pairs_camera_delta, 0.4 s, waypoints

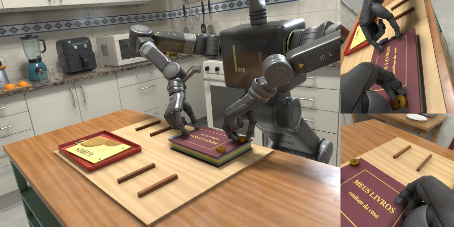R 69 55 977, 49 87 -1, -53 30 -79, 31, tips 17 15 124, 15 79 125, 6 44 72, -10 40 64, -21 39 58. L 210 68 872, 12 95 28, 89 2 -46, 17, tips 15 -30 124, 24 -62 126, 6 -62 125, -10 -43 56, -22 -42 51. Base. Camera 395, -12 -95 -29

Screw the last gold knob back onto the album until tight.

R: position x=+1 y=+3 z=+2 rotation rx=+0.2 ry=+0.1 rz=+0.0 grip=+1 thumb thumb_x=-2 thumb_y=+0 thumb_z=+0 index index_x=+0 index_y=+0 index_z=+0 middle middle_x=+0 middle_y=+0 middle_z=-1 little little_x=+0 little_y=+0 little_z=+0 | L: position x=-1 y=+0 z=+0 rotation rx=+4.8 ry=+38.7 rz=+11.5 grip=-15 thumb thumb_x=+0 thumb_y=-13 thumb_z=-4 index index_x=-1 index_y=+6 index_z=-2 middle middle_x=+0 middle_y=+4 middle_z=-2 ring ring_x=-1 ring_y=+0 ring_z=+0 little little_x=+0 little_y=+0 little_z=+0 | base forward=+0 left=+0 turn_left=+0.0
